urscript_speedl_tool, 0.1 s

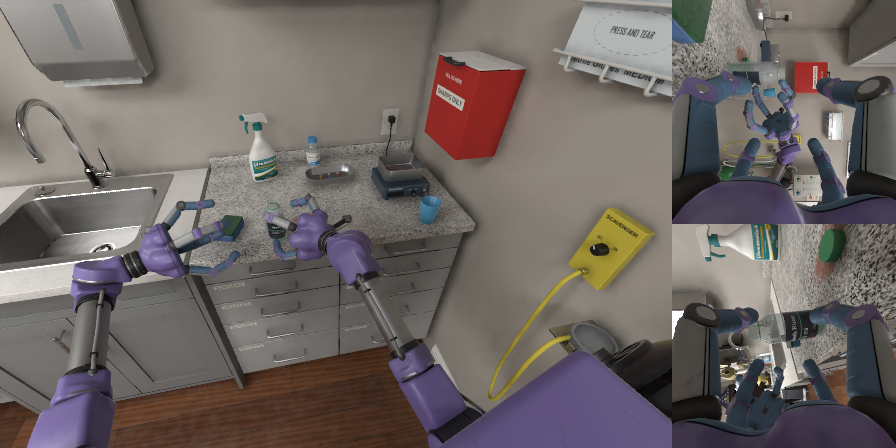R -143 547 663, -67 26 70, -39 68 -62, 102, tips 0 -61 179, 61 0 179, -1 61 178, -61 0 179. L -297 500 580, 80 0 60, -43 -71 57, 124, tips 0 72 179, 72 0 179, 0 -72 179, -72 0 179. Head -27 40. Camera 1540, 0 64 77, 100 0 0

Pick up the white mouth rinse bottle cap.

speedl(in_tool([0.000, -0.002, -0.008, 0.00, 0.00, 0.00]), a=5) # right
rq_move(122) # right
set_thumb([0.000, 0.000, 0.000]) # right
set_index([0.000, 0.000, 0.000]) # right
set_middle([0.000, 0.000, 0.000]) # right
set_ring([0.000, 0.000, 0.000]) # right
speedl(in_tool([0.000, 0.000, 0.000, 0.00, 0.00, 0.00]), a=5) # left
rq_move(92) # left
set_thumb([0.000, 0.000, 0.000]) # left
set_index([0.000, 0.000, 0.000]) # left
set_middle([0.000, 0.000, 0.000]) # left
set_ring([0.000, 0.000, 0.000]) # left
set_head([0.00, 0.00])
